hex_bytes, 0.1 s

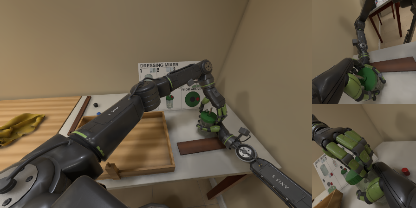R 233 466 393, -86 22 46, 47 -2 88, 37, tips 16 18 123, 22 80 127, 4 60 125, -13 70 121, -28 78 109. L 256 404 383, -1 100 -4, -61 3 79, 72, tips 15 -6 124, 22 -93 125, 3 -92 125, -13 -84 122, -28 -86 109. Base. Head 28 41. Camera 523, 0 66 76, 100 0 0

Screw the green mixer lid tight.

7FE8017FC800800800C568008008008008008008008008008008008008008008007FB7FF7FA8027FC68C1937FF87D7F48017AB8007FD7AE80280078A8007FF7AC7DA800800800800800
